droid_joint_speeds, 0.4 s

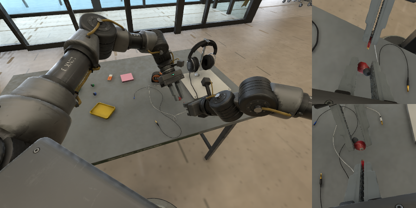R joints 90 13 -97 107 -43 -29 -62, 542 94 924, 42 61 -67, 81 -58 -1, 3. L joints 100 24 -121 67 -46 64 -150, 574 142 922, -39 -64 -67, -86 51 1, 20. Torso joints 668. Base. Camera 121 35 1363, 61 31 -73, 45 -89 0

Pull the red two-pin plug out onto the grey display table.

[0.01, -0.05, -0.01, -0.04, -0.04, 0.00, 0.04, 0.97, -0.01, 0.05, 0.04, 0.05, 0.00, -0.05, 0.03, 0.91, 0.000, 0.000, 0.000, 0.000]
